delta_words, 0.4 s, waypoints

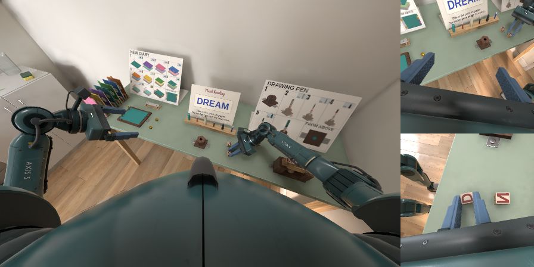R 164 620 351, -61 79 -7, -11 0 99, 21. L -258 354 319, 58 63 52, 58 13 -80, 110. Base. Camera 647, 0 79 61, 100 0 0

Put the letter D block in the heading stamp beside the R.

R right 8 up 76 near 3 cw 3 close 21 B500500500
